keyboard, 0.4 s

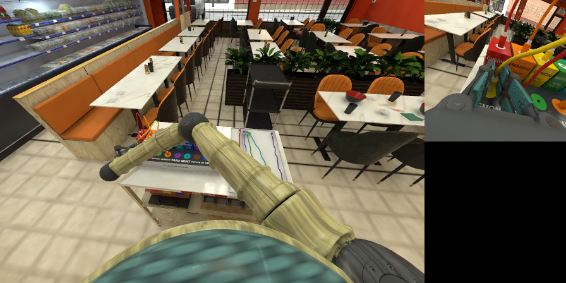R -456 674 602, 10 30 95, 99 1 -10, 14. Base. Head -11 46. Camera 1688, 0 72 70, 100 0 0

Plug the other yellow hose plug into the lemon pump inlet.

> f6 w1 x14
